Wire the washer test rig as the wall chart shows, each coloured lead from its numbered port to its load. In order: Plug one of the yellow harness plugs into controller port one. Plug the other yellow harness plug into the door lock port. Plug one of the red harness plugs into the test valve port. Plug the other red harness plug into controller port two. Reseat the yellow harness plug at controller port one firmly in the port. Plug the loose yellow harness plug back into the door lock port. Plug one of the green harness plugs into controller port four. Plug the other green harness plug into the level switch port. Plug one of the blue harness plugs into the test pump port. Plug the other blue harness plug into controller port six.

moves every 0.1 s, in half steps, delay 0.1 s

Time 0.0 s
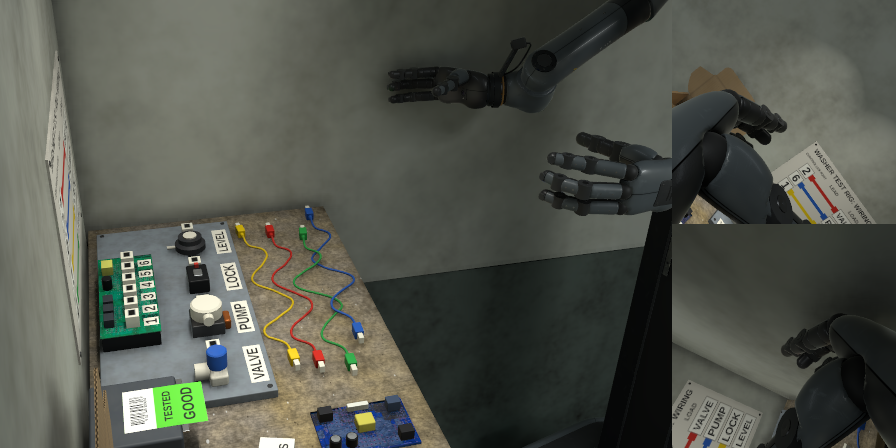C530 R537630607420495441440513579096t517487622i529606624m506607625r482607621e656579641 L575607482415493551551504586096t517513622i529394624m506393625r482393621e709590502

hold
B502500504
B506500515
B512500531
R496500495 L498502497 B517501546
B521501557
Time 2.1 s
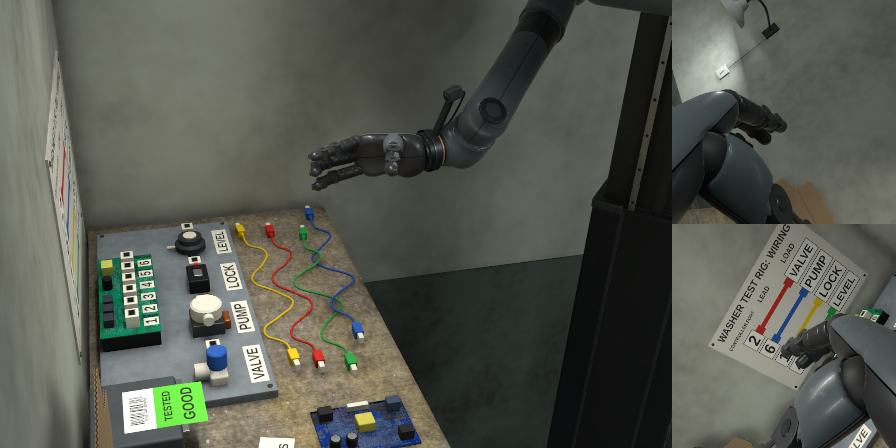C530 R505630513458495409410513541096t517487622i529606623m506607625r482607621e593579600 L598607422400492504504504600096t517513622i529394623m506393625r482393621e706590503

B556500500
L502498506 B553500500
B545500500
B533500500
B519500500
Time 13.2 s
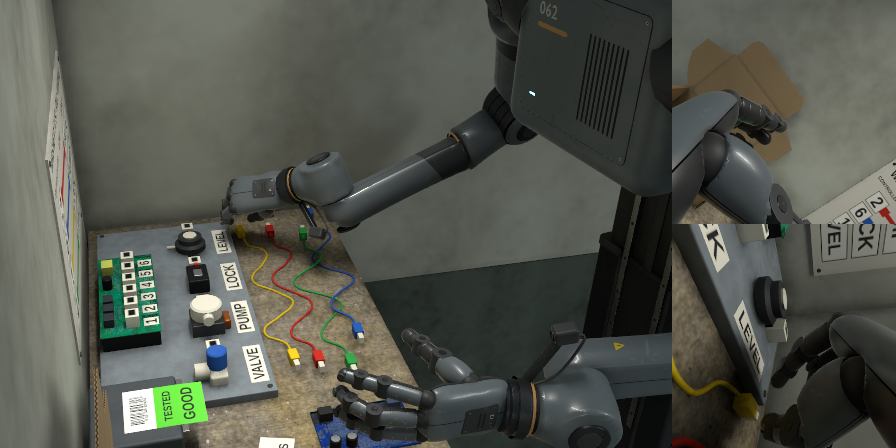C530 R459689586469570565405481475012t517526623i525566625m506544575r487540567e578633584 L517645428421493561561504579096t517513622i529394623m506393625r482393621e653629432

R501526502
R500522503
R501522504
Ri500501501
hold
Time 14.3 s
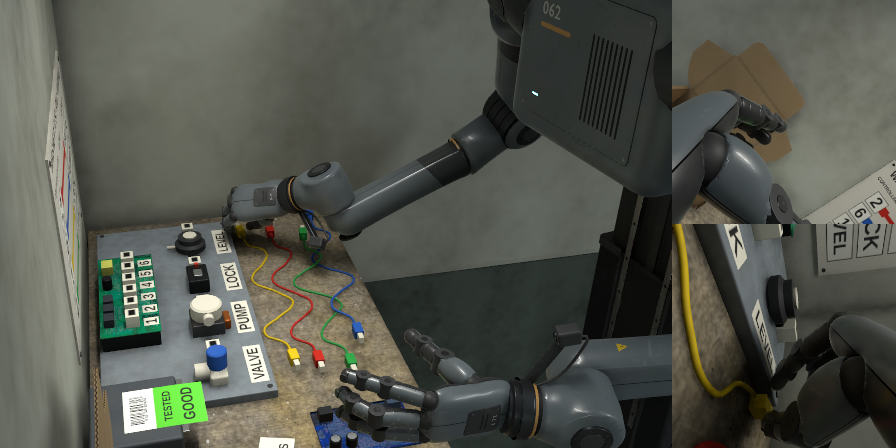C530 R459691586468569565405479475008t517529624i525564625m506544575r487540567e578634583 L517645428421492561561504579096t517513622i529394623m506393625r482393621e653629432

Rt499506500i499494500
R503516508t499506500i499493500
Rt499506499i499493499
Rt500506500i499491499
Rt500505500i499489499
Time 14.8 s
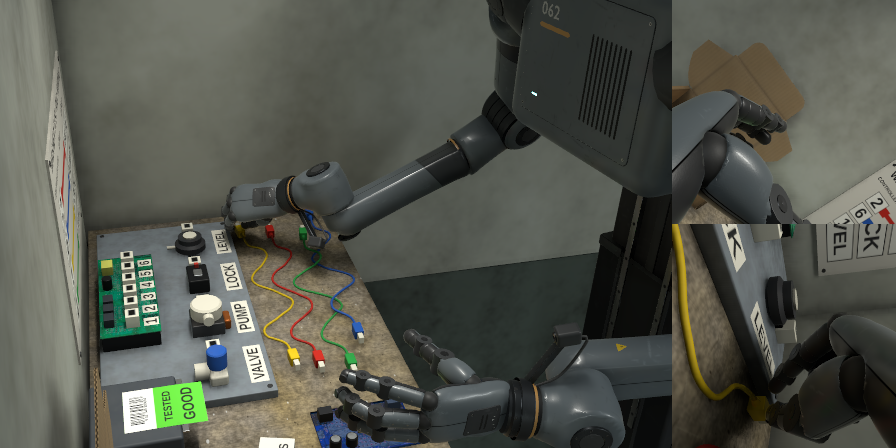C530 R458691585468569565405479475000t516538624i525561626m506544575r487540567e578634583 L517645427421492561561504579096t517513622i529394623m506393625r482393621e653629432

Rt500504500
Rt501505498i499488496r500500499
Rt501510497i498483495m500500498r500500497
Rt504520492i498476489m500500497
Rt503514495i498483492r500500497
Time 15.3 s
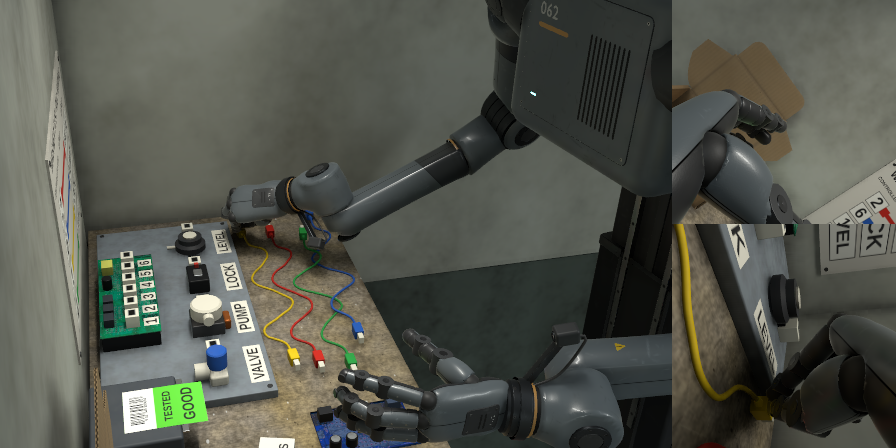C530 R458692586469569565405480475000t515544622i524551625m506544573r487540565e577634583 L517645428421492561561504579096t517513622i529394623m506393625r482393621e653629432

Rt503508498i499488496m500500497r500500497
Rt504507498i499489496m500500497
R502506503t505508498i499488495r500501498
Rt505508497i499485494m500500498
R502506503t505511496i499485493
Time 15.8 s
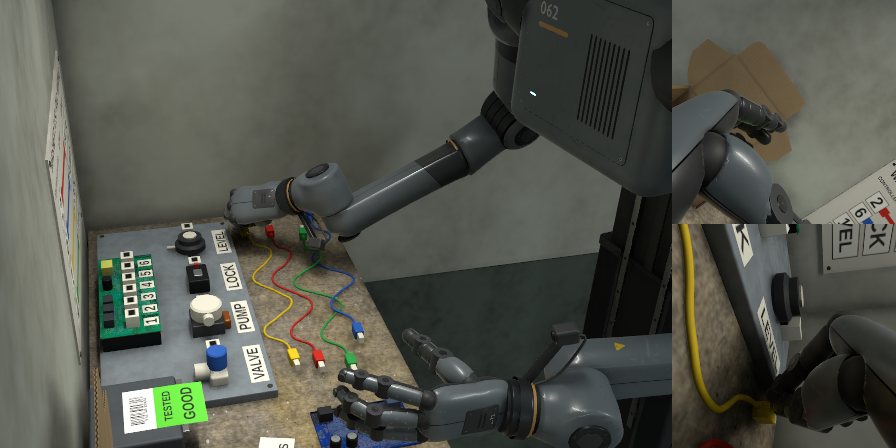C530 R459692586469569565405480476000t513545622i524549624m506544570r487541562e577634583 L517645428421492561561504579096t517513622i529394623m506393625r482393621e653629432

Rt506513495i499485493r500500499
Rt506514495i499484492m500500499
R500500500500500500500t506514495i499482492
Rt506515494i498482491m500500499 L500500500
Rt506516494i498481491m500500499r500501499
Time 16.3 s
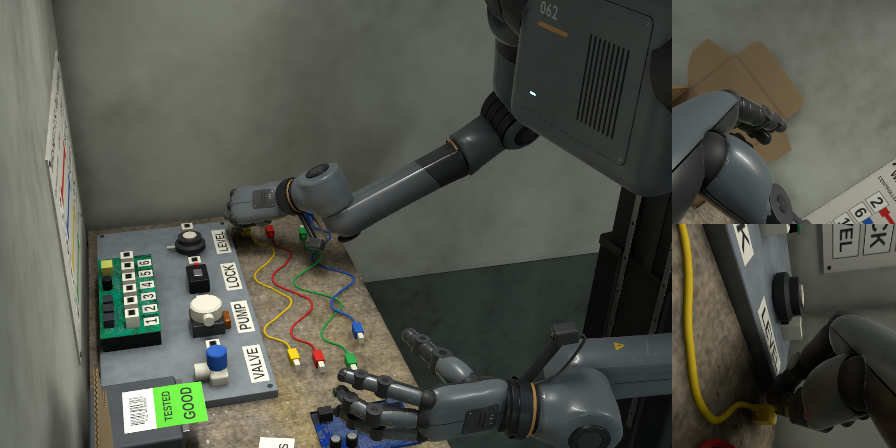C530 R459692586469569565405481476000t512546622i524548624m506544568r487541561e578634583 L517645428421493561561504579096t517513622i529394623m506393625r482393621e653629432

Rt506517493i498481490m500500501r500500501
Rt505495502i501505502r500500502
Rt504491502i501510503m500499503r500499503
Rt503485502i501516503m500499504r500499504
Rt502482501i502519502m500500505r500499504
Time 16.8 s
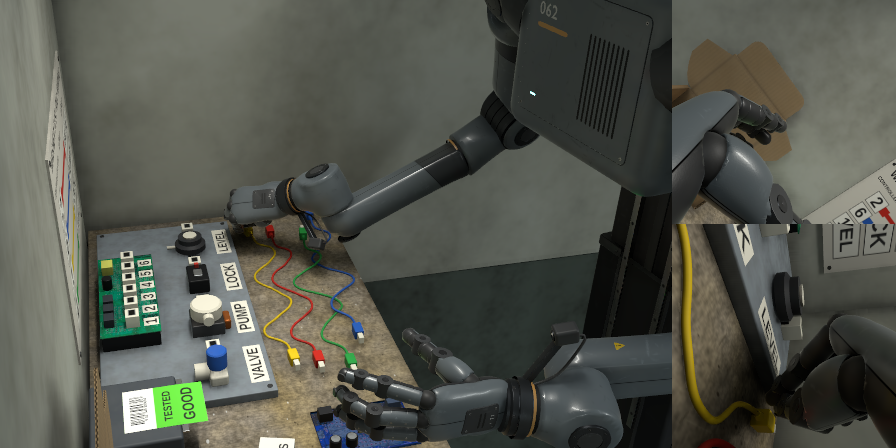C530 R459692586469569565405481476000t513542623i524550625m506544571r487541563e578634583 L517645428421492561561504579096t517513622i529394623m506393625r482393621e653629432

Rt503484500m500500504
Rt502491500i501513500r500500502
Rt502496500i501509499
Ri501509499
Rt501499500i501509499
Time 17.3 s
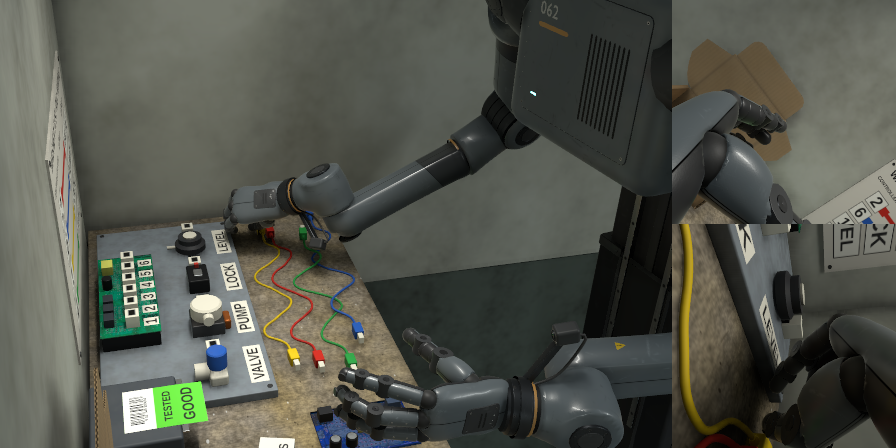C530 R459692587469569565405481476009t516527623i525562624m506544575r487540567e578634583 L517645428421492561561504579096t517513622i529394623m506393625r482393621e653629432

hold
Ri501510502
Ri501511503
R496496498i501511503
R496488498t500499501i501512503
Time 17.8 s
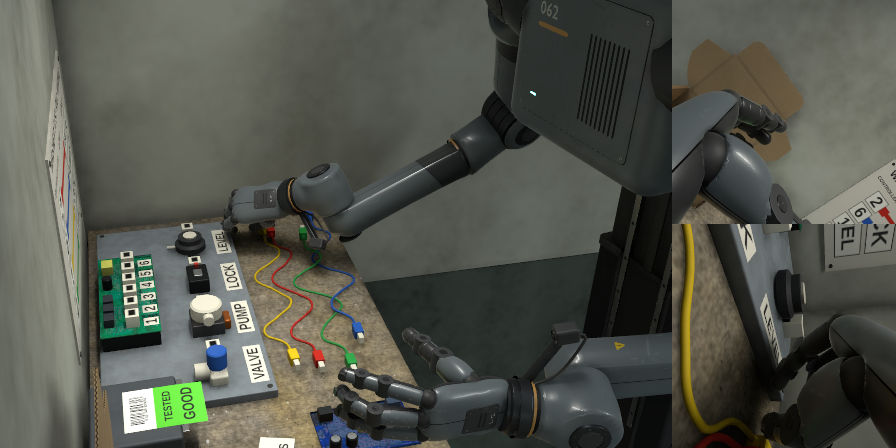C530 R460692587470569565405481476010t517527623i525563623m506544575r487540567e578634583 L517645428421492561561504579096t517513622i529394623m506393625r482393621e653629432

R494476499498500501500
R497466500i501510502
R501462502i500497500
R500462500t500501500i499493500
R500470500i499492499
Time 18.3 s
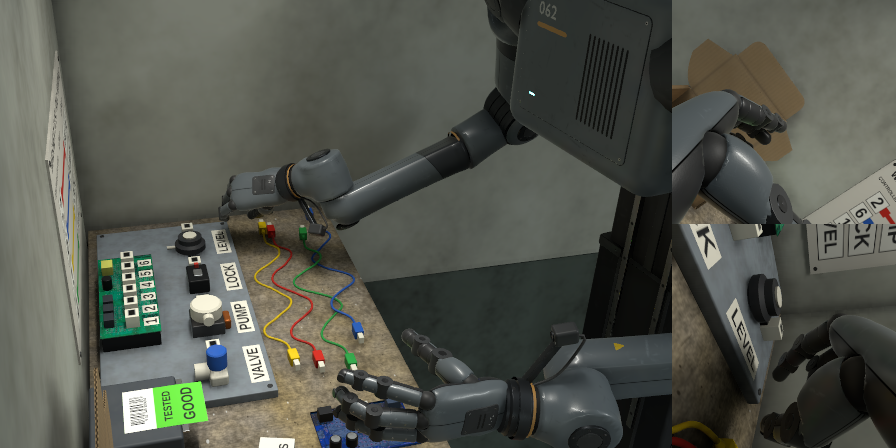C530 R459684586469570565405480476015t517526624i526571626m506544575r487540567e579632585 L517645428421492561561504579096t517513622i529394623m506393625r482393621e653629432

R501484502
L498500501
hold
L500500500
R502500499 L502500499
R511508501500506500500
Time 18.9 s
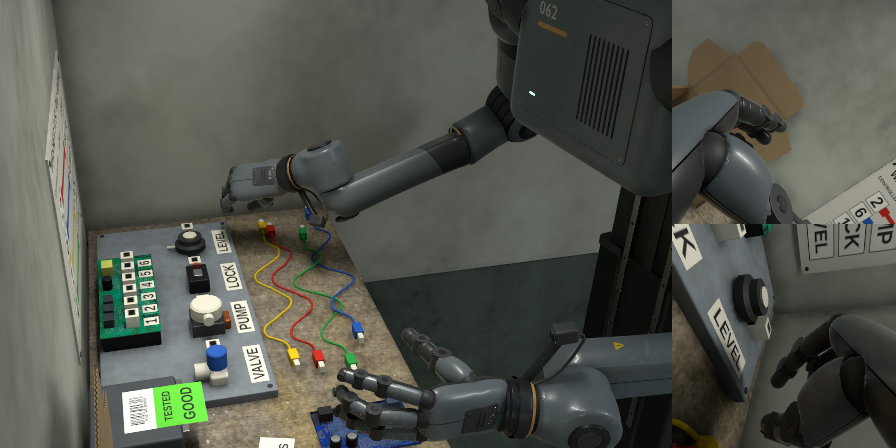C530 R459682587469570565405481476012t517527624i525566625m506544575r487540567e580632586 L517645428421493561561504579096t517513622i529394623m506393625r482393621e653629432

R524520504500514500500
R533528507500518500500
R537530509503520500500
R532532508503516500500
R521532507500512500500
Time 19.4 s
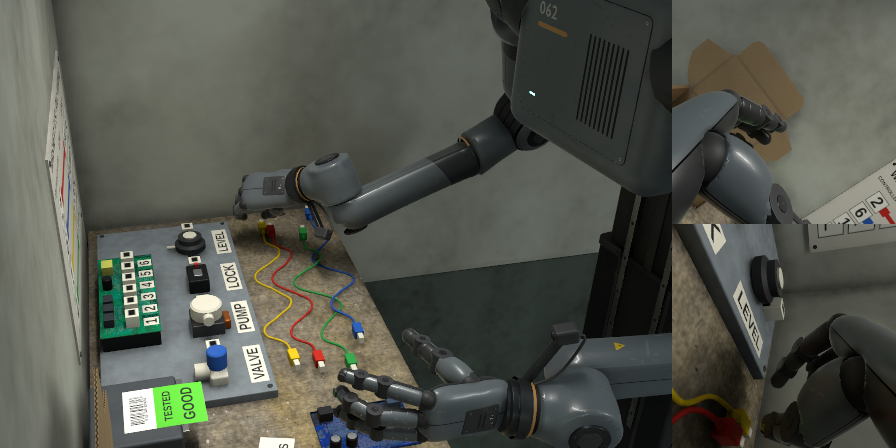C530 R467688589479569569403480490012t517527624i525566625m506544575r487540567e584634579 L517645428421493561561504579096t517513622i529394623m506393625r482393621e653629432

R509528505
R502522506
R501520504
Rt504497500
hold
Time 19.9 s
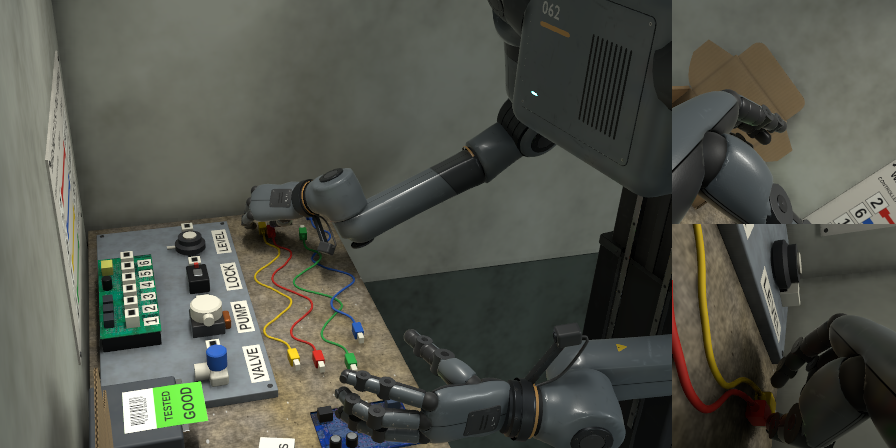C530 R469692589481569570402480493009t512529623i525566625m506544575r487540567e583635578 L518645427421492561561504579096t517513622i529394623m506393625r482393621e653629432

Rt507496500
R501510507t508496501
R501500507
R499488506t509495502e503494510
R500474503e506494511
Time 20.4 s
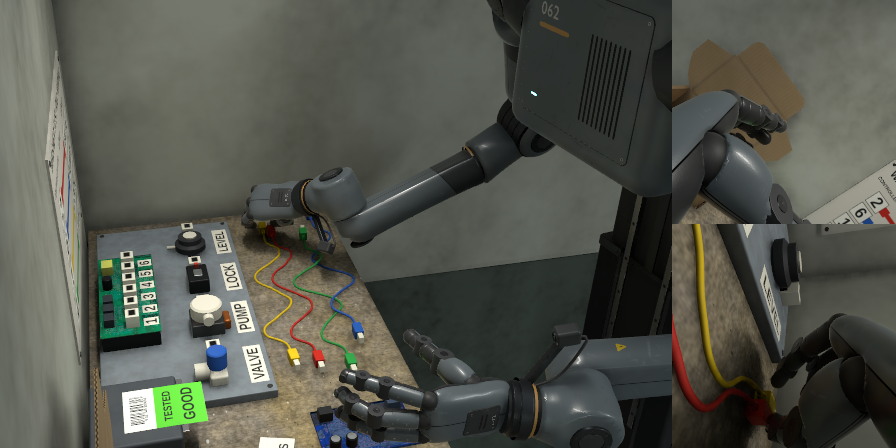C530 R469691590482569570402481493011t516527623i525566625m506544575r487540567e584635579 L517645428421492561561504579096t517513622i529394623m506393625r482393621e653629432

R498462501e509494508
R500460500t498501500e508494507
R500468500t496502500
R500482500t495503500
hold
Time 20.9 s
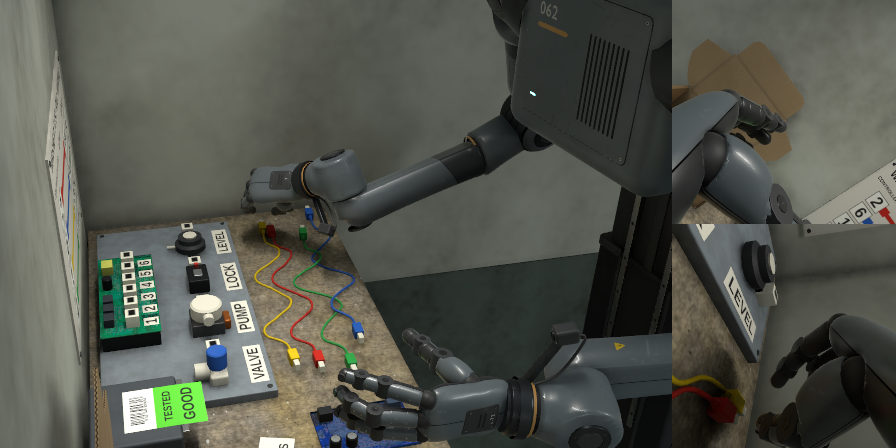C530 R469683590481569570402481493013t519525624i525566625m506544575r487540567e586633581 L517645428421492561561504579096t517513622i529394623m506393625r482393621e653629432

hold
hold
R499518498
R500534497
R499540498500502500500
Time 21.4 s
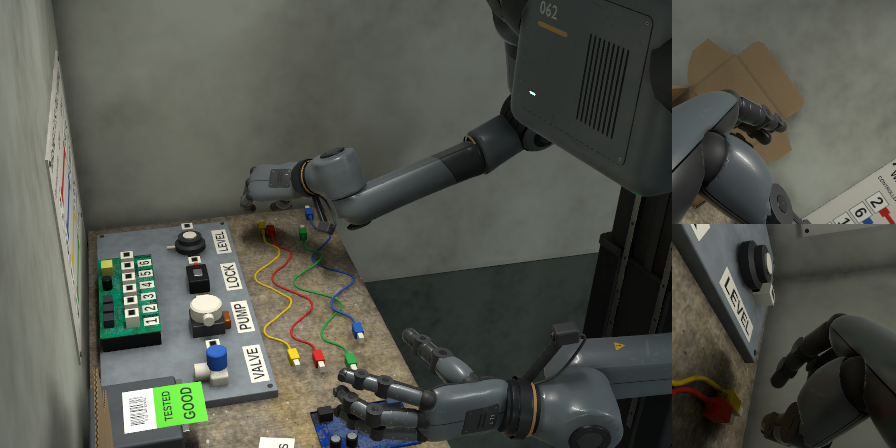C530 R469685590481569570402480493012t517527624i525566625m506544575r487540567e585634580 L517645428421492561561504579096t517513622i529394623m506393625r482393621e653629432

R498540501
R500534503
R501526502
R502520503t503499500
Rt506498500
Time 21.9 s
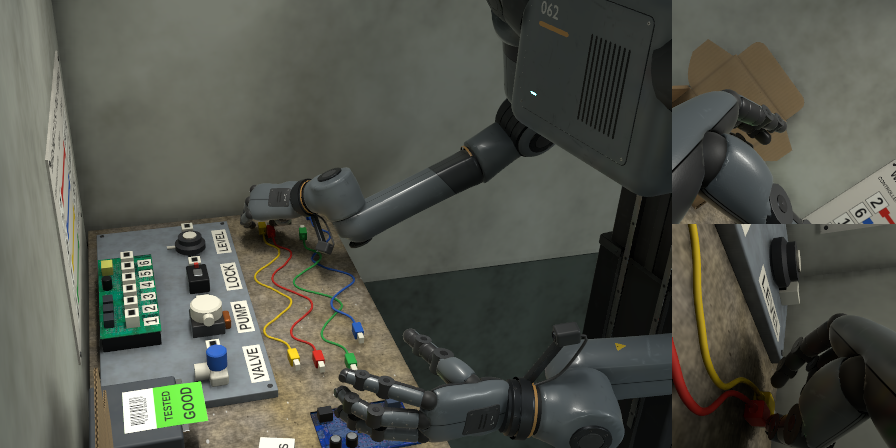C530 R469692589482569570402480494010t512529623i525566625m506544575r487540567e583635578 L518645427421492561561504579096t517513622i529394623m506393625r482393621e653629432

Rt507497501
Rt508496501
Rt509496502
R501502507t511496502
R499490506t511496502
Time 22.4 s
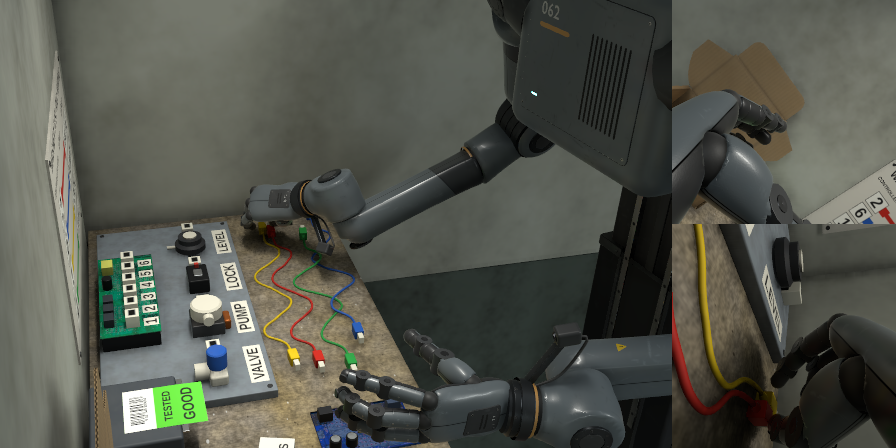C530 R469692590482569570402481494010t513528622i525566625m506544575r487540567e583635578 L517645428421492561561504579096t517513622i529394623m506393625r482393621e653629432

R501476504t510496501
R501464502t507497501
R500460500t500499500
R500468500t495501500
R501484502t494502499
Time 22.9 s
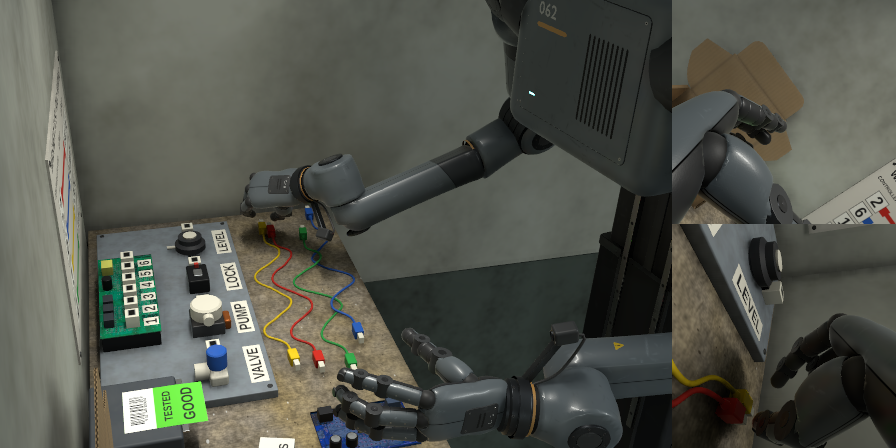C530 R469684590482569570402480494014t523524624i525566625m506544575r487540567e585634579 L517645428421492561561504579096t517513622i529394623m506393625r482393621e653629432

Rt495502499
R498500501
hold
R502502499
R500516497
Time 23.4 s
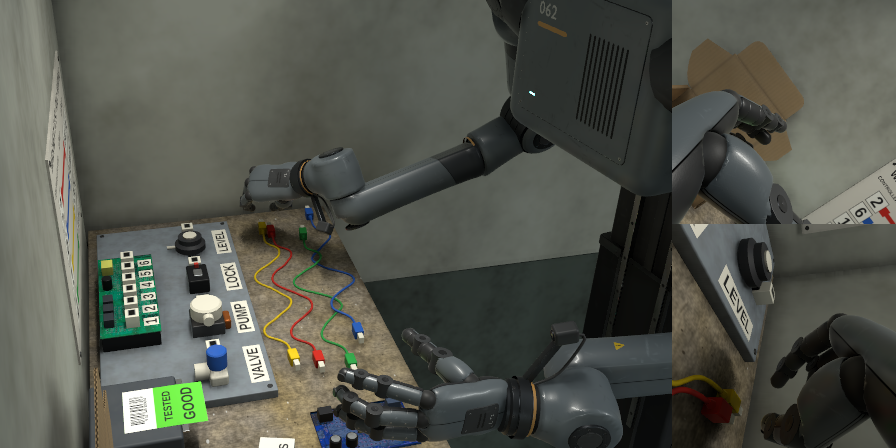C530 R469683590482569570402480494012t517526623i525566625m506544575r487540567e585634579 L517645428421493561561504579096t517513622i529394623m506393625r482393621e653629432

R499532496e493502501
R500538497
R500538500
R500532500
R498522501
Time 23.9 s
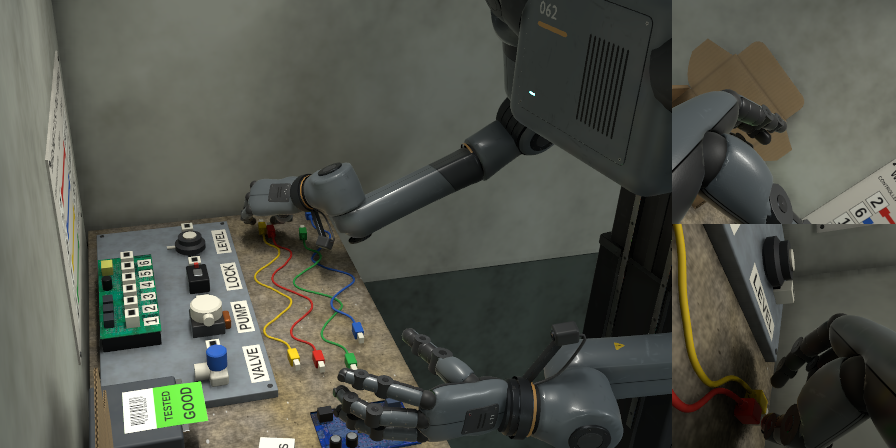C530 R468691590482569570402480494012t515527623i525566625m506544575r487540567e583635578 L517645428421493561561504579096t517513622i529394623m506393625r482393621e653629432

R501520504t503500501
Rt505499501
Rt507498502
Rt508498502
R501512507t509498502
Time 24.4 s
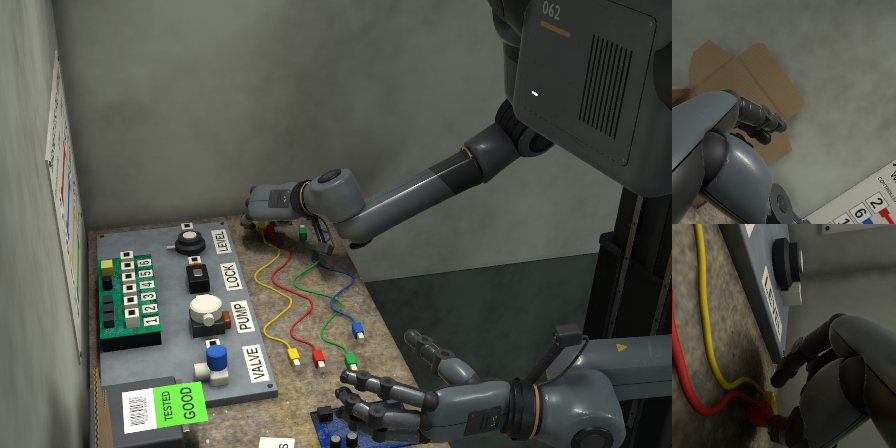C530 R469692589482569570402480494011t512528623i525566625m506544575r487540567e583635578 L517645428421492561561504579096t517513622i529394623m506393625r482393621e653629432

R501502507t510498502
R498490507t511497501
R499476506t509497501
R500464503
R500460500t499500500
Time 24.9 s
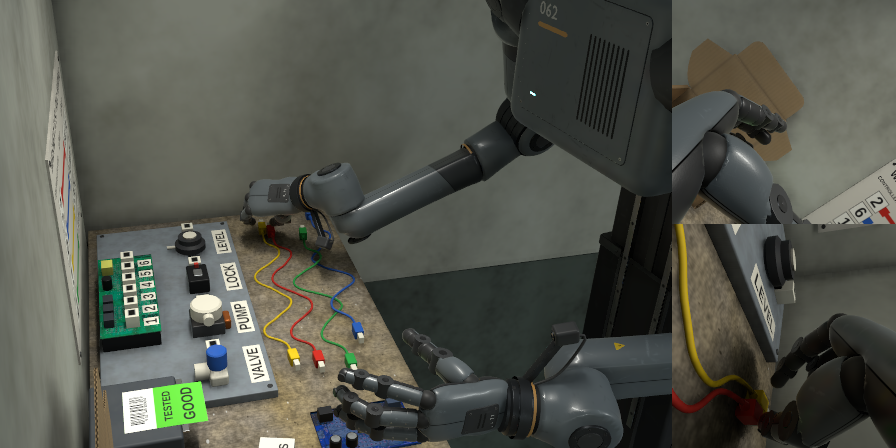C530 R469688590482569570402481494013t522525624i525566625m506544575r487540567e584635579 L517645428421493561561504579096t517513622i529394623m506393625r482393621e653629432

R500468500t495501499
R501482502t494501499
Rt496501499
hold
hold
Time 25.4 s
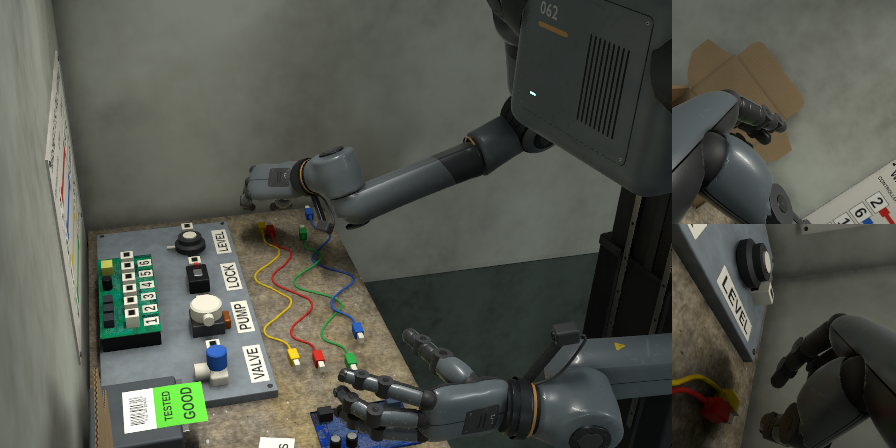C530 R469683590482569570402481494012t517526623i525566625m506544575r487540567e585634580 L517645428421493561561504579096t517513622i529394623m506393625r482393621e653629432

R499516496
R501534494500502500500
R500542497
R499540498
R498534501
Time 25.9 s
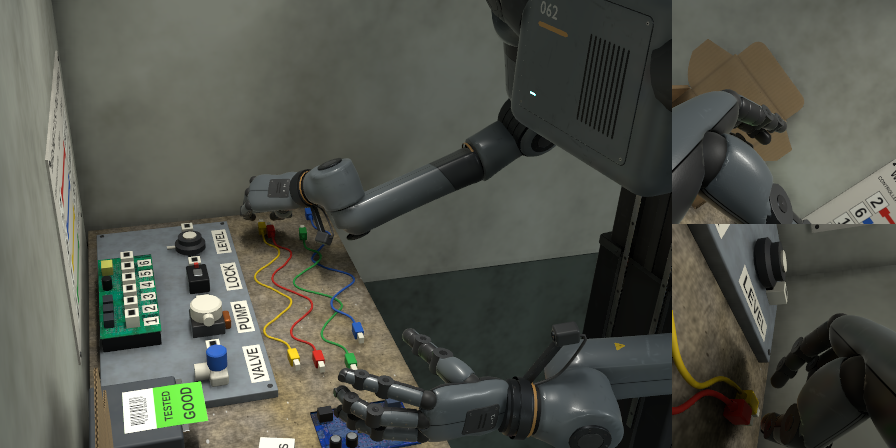C530 R469690590483569570402481495012t517526623i525566625m506544575r487540567e583635578 L517645428421493561561504579096t517513622i529394623m506393625r482393621e653629432

R501524504
R504520505
Rt505498501
R498516507t506496502
Rt508496502
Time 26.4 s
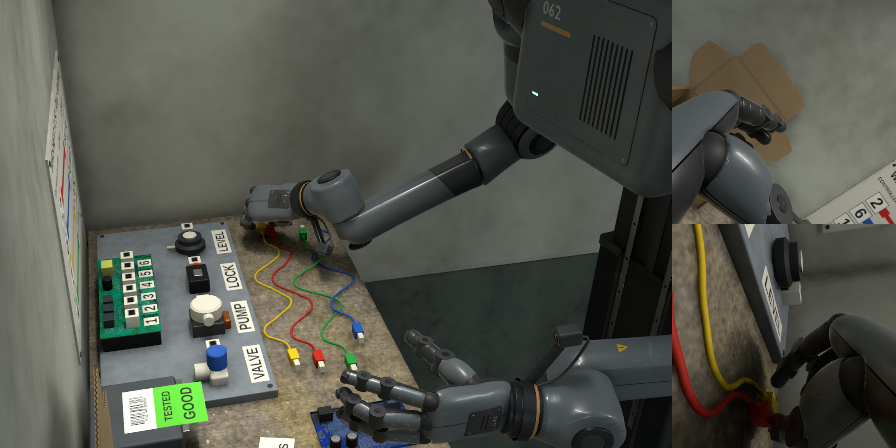C530 R469692589482569570402480495010t512529622i525566625m506544575r487540567e582636577 L517645427421492561561504579096t517513622i529394623m506393625r482393621e653629432

R501512507t509496502
R501502507t510496502
R501490507t510495502
R499476506t509495502e507494512
R500464503
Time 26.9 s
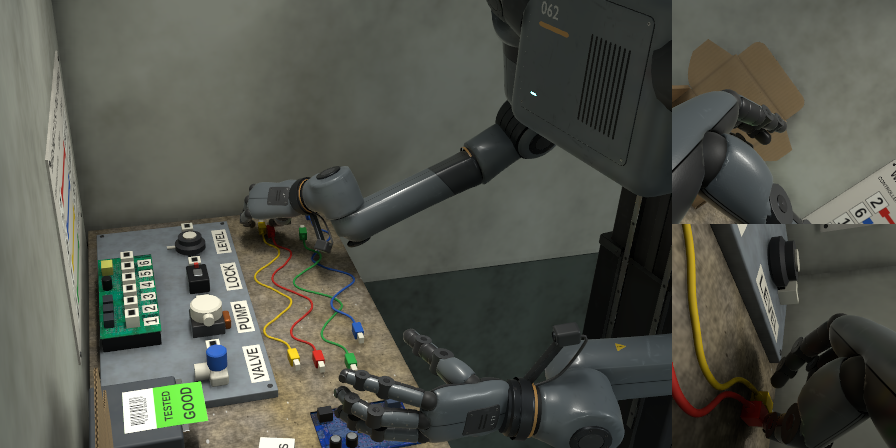C530 R468690590483569570402481495012t519526624i525566625m506544575r487540567e584635578 L517645428421493561561504579096t517513622i529394623m506393625r482393621e653629432

R500462500t500499500
R502468499t495502499
R501482502t494503499
hold
hold
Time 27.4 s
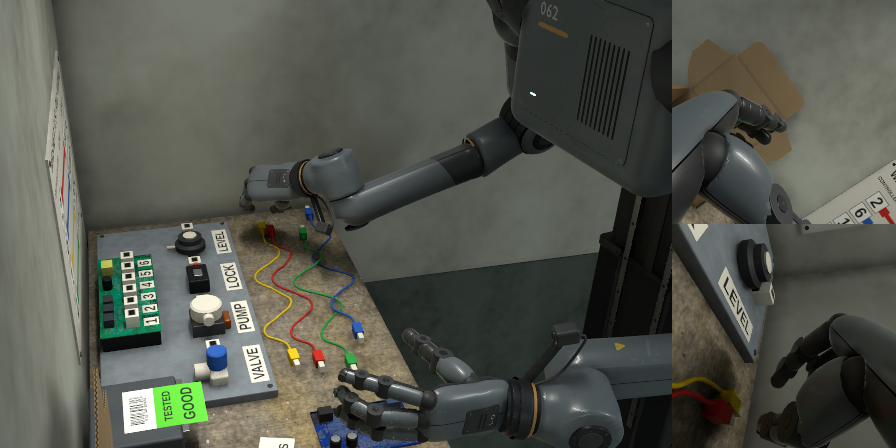C530 R469683590483569570402481495013t518525624i525566625m506544575r487540567e585634579 L517645428421492561561504579096t517513622i529394623m506393625r482393621e653629432

hold
R501478492492500499500
R503458482482500497500
R508458465474498493500
R510466448468496492500
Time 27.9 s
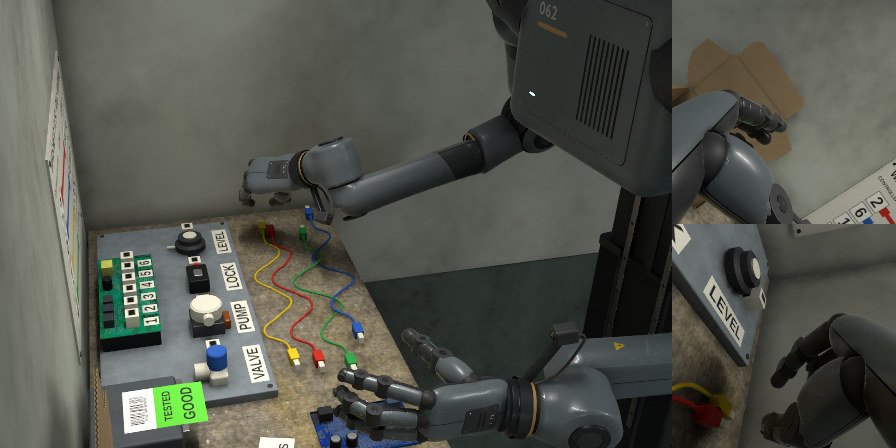C530 R469677587484576563402482496012t517526624i525566625m506544575r487540567e587634580 L517645428421492561561504579096t517513622i529394623m506393625r482393621e653629432

R513480436465498492500e505498496
R514492428465498492500e504502492
R514498425465498492500e504506486
R515498426465498492500
R515498426465498492500
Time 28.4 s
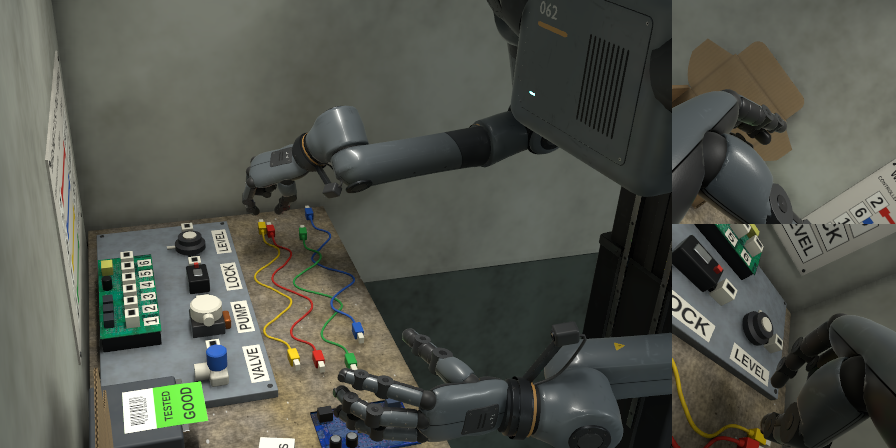C530 R473674567489593534401489498012t517526624i525566625m506544575r487540567e588634577 L517645428421492561561504579096t517513622i529394623m506393625r482393621e653629432

R515498426465496492500
R515498426465496492500
R513498426465498492500e496500501
R513500426465498492500e491496517
R514500428465496492500e495500507
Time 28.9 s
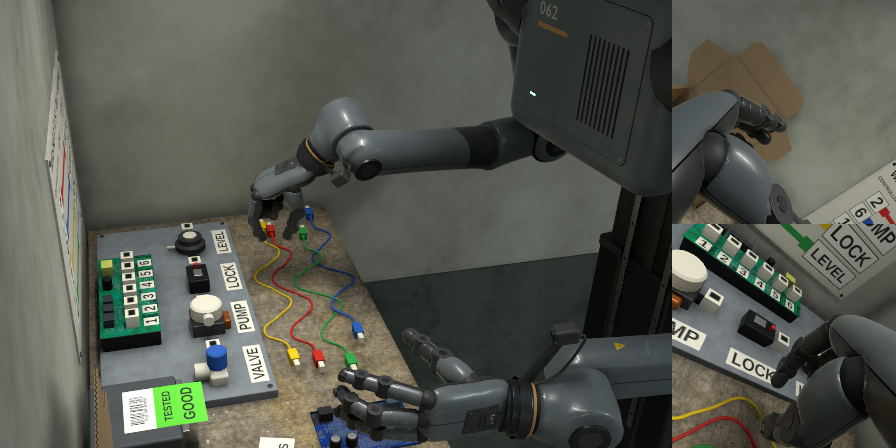C530 R478674546497600502400497498012t517526624i525566625m506544575r487540567e588635575 L517645428421492561561504579096t517513622i529394623m506393625r482393621e653629432

R515502429465496492500e500504487
R515500426465498492500e500504484
R514500425465498492500e494500505
R515502426465498492500e493500511
R515508429465496492500e499502496
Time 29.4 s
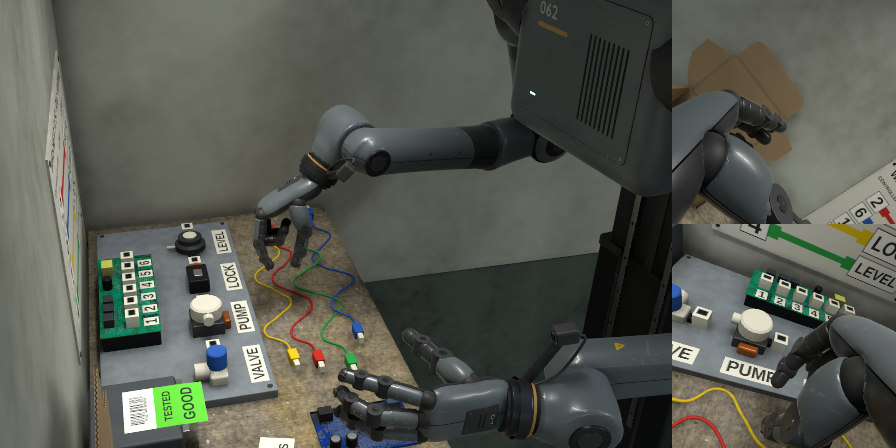C530 R483674524505595470400504495012t517526624i525566625m506544575r487540567e587636575 L517645428421492561561504579096t517513622i529394623m506393625r482393621e653629432

R515516432465496492500
R513534439467498493500e499502493
R509550450471498492500e494502502
R505554468478498495500e491502502
R503548485486500498500e496500501
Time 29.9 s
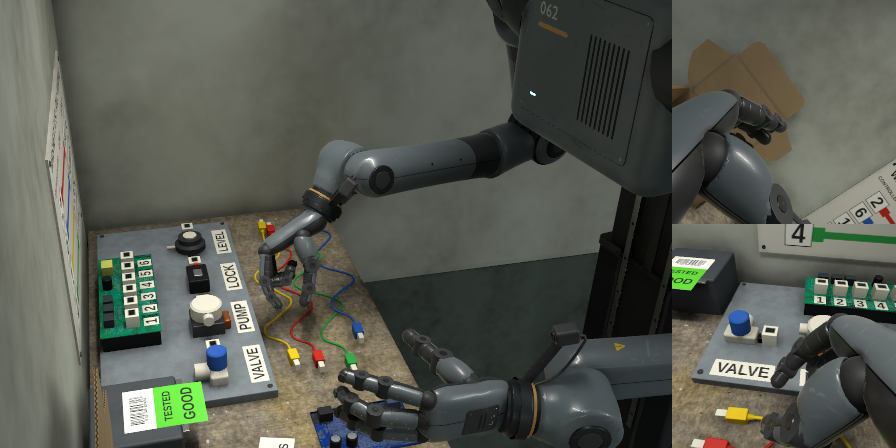C530 R487682506514581444401510490012t517526624i525566625m506544575r487540567e586637573 L517645428421492561561504579096t517513622i529394623m506393625r482393621e653629432

R502528496494500499500
hold
hold
hold
R502508486
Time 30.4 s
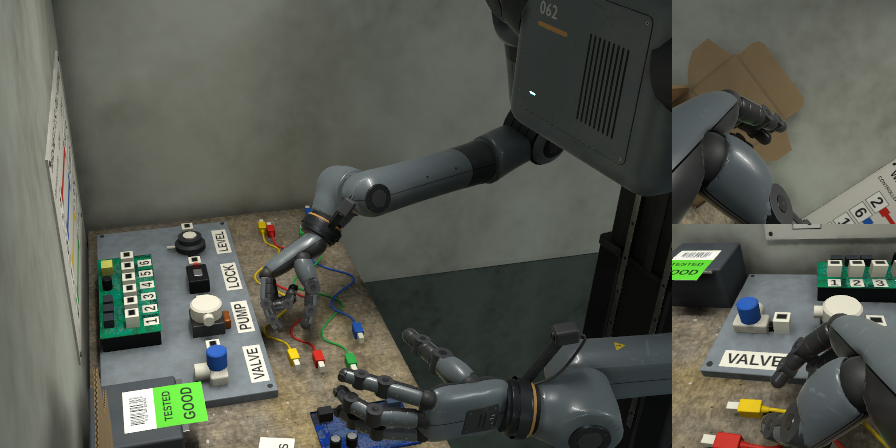C530 R487687505515579440401510489012t517526624i525566625m506544575r487540567e586636573 L517645428421492561561504579096t517513622i529394623m506393625r482393621e653629432

R500516472500498500500
R501522469e485506494
R503526475e482502507
R502526486
R502522496
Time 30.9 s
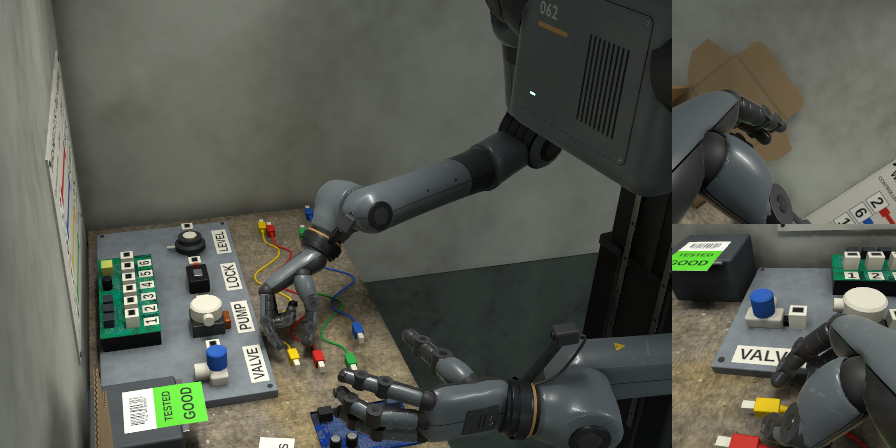C530 R488693499515579440401510488012t517526624i525566625m506544575r487540567e583638572 L517645428421492561561504579096t517513622i529394623m506393625r482393621e653629432

R502512499
hold
hold
hold
Rt500506500i500496500
hold
